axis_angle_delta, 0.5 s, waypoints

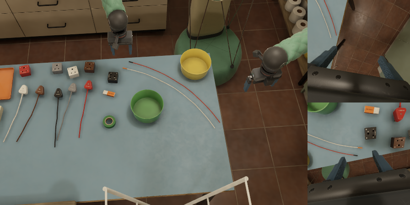R 474 -710 178, 9 -2 -100, -15 -99 0, 70. L 837 -169 260, 0 0 -100, 0 100 0, 110. Camera 1424 -765 1484, -44 10 -89, 22 98 0

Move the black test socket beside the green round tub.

right position: 2.1 -6.4 -10.4; rotation: -0.12 -0.49 -0.86 9.2
left position: 0.0 0.0 0.0; rotation: -0.87 -0.47 0.17 0.1
